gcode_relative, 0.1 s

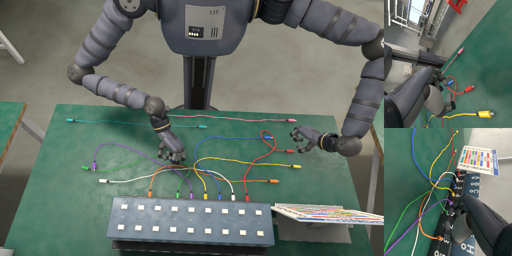R 461 -115 890, 61 -27 -74, 33 94 -8, 9, tips 18 30 107, 18 64 108, 6 43 74, -10 40 66, -22 39 60. L 365 379 881, 7 -41 -91, 98 18 0, 10, tips 18 -29 106, 18 -65 108, 6 -43 74, -10 -41 65, -22 -39 59. Base. Camera 791 -37 1760, -49 1 -87, -2 100 2

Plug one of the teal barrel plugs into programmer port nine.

T1 G91 G1 X-10.2 Y-21.4 Z0.2 A0.0 B-0.1 C-2.9 S9.3
T2 G91 G1 X0.0 Y0.0 Z0.0 A0.0 B0.0 C0.0 S9.7
